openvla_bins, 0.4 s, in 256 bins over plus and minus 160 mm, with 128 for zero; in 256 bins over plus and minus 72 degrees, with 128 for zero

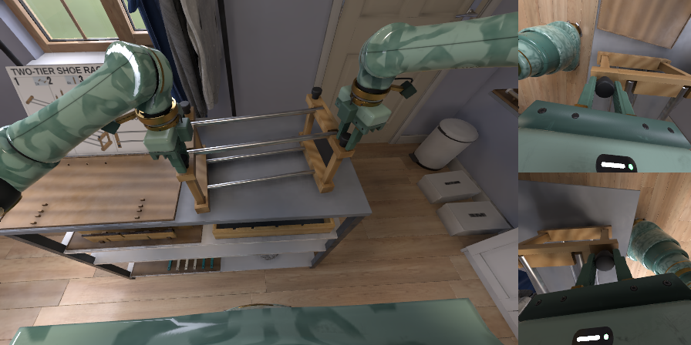R 220 -83 524, 1 59 81, 35 76 -55, 30. L -178 -25 481, 1 59 80, -6 -80 59, 30. Base. Camera 594, 0 -59 -81

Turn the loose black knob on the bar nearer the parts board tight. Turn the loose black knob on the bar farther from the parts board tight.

128 128 128 127 93 79 98 128 128 128 128 93 79 98 128 128 128
